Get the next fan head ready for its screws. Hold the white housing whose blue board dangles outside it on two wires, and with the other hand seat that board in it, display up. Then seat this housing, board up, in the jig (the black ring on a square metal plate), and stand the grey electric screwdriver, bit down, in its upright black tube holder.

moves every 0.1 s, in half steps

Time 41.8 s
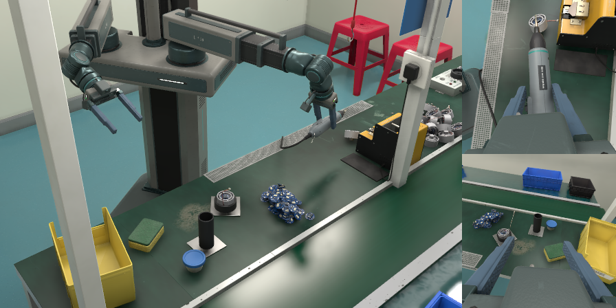C534 R429691567567544441434500425080e384663630 L578721622524593530578500437042e543663619

hold
hold
hold
L496496500
L483500486494502501500
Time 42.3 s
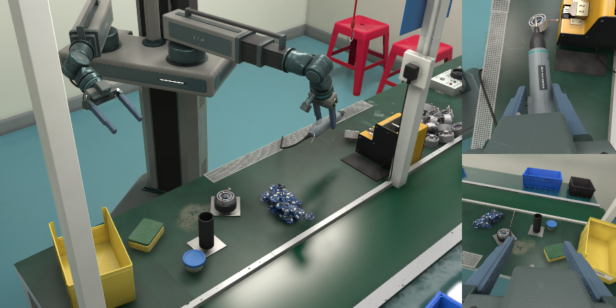C534 R429691567567544441434500425080e384663630 L577721622524593529578500437042e543663619

L469506469487504505500
L448512444477504508500
L431514426468504513500
L423512415465506515500
L420506414465506515500
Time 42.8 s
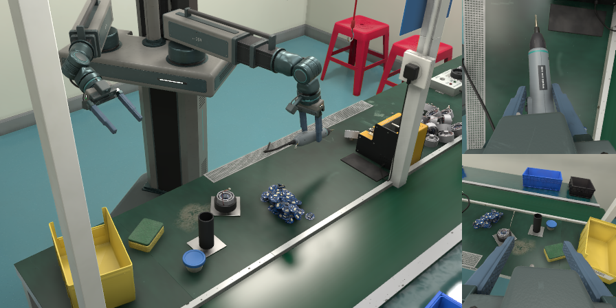C534 R429691567567544441434500425080e384663630 L563725604515599506575492434042e535663618

L419500412466504517500
L419496412467504518500
L419490412467504518500
L418484415465502519500
L418480415466502521500
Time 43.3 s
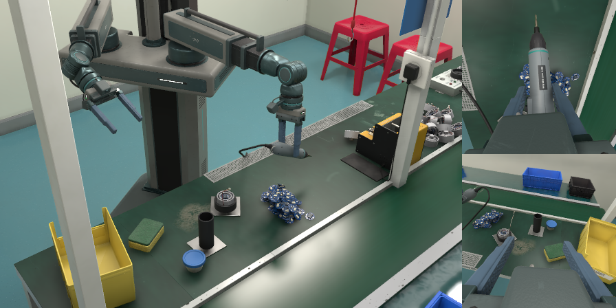C534 R429691567567544441434500425080e384663630 L544725584501598479575485435042e526663615

L420474414468502520500
L420470414469502522500
L422466417470502524500
L423462419472502524500
L420458418472500524500
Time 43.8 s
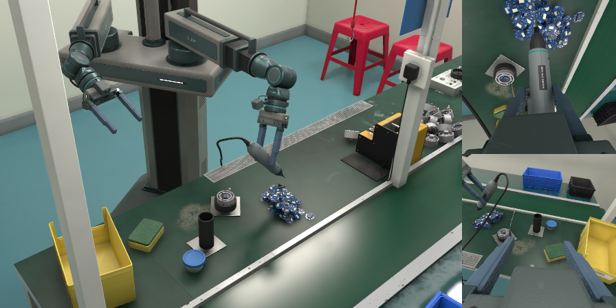C534 R429691567567544441434500425080e384663630 L522717560481586452577483439042e519663610

L421454420472500524500
L424450421473500526500
L425448423476502527500
L426446424476502527500
L426442424476502527500
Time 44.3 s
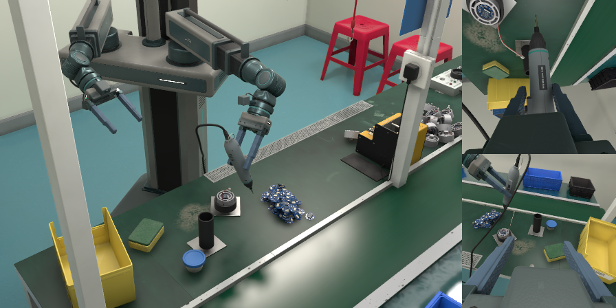C534 R429691567567544441434500425080e384663630 L503706539463567436580488441042e513663601

L427440426479502528500
L428440428480502530500
L430440431483502530500
L440446442485500527500
L453454453488500520500
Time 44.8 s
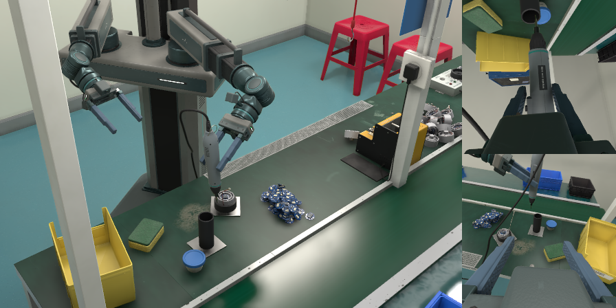C534 R429691567567544441434500425080e384663630 L486692521448546428581498441042e507663590

L467466470492502514500
L480478484496502509500
L490486494
L496492500498500501500
L499494503
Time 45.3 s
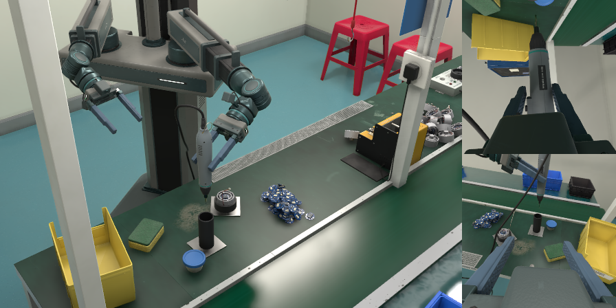C534 R429691567567544441434500425080e384663630 L482689517445541427580501440042e506663586

hold
hold
hold
hold
hold
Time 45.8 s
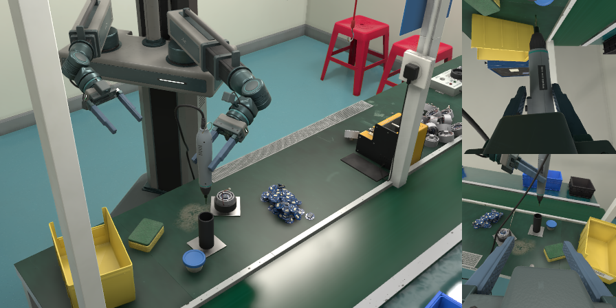C534 R429691567567544441434500425080e384663630 L482689517445541427580501440042e506663586

R499498503
R499506503e500510500 L499504503e501510502
R499522503e500526500 L499518503e501526502
R499538503e500538500 L499536503e500538500
R499550503e502546499 L499548503e500546500
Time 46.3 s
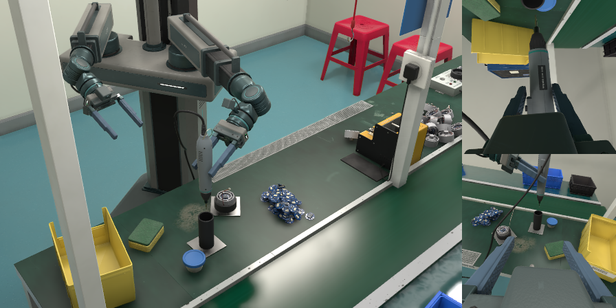C534 R429696567567544441434500425080e384668630 L482694517445541427580501440042e506668586

R499556503e503546496 L499554503e497546499
R499554503e501546497 L499550503e499546498
R499548503e499546498 L499546503e500546500
R497548504e500546500 L499546503e498546501
R497550502e500546500 L499546503e498546501
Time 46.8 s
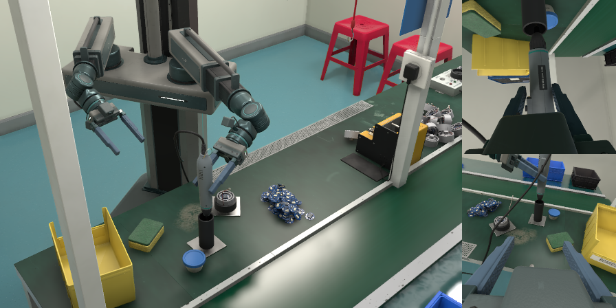C534 R429710567567545441434500425080e385680629 L482708517446542428580501440042e506680586

R498548501e499546498 L499544503e499546503
R499538503e498546501 L499536503e500546504
R499524503e497534504 L500522504e502534503
hold
hold
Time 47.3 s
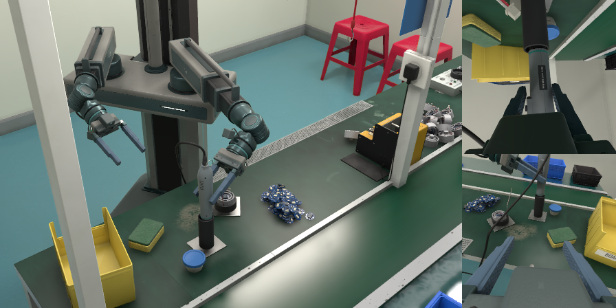C534 R429717567567544441434500425080e384690630 L482716517445541427580501440042e506690586

hold
hold
L497494504
L496494505
hold
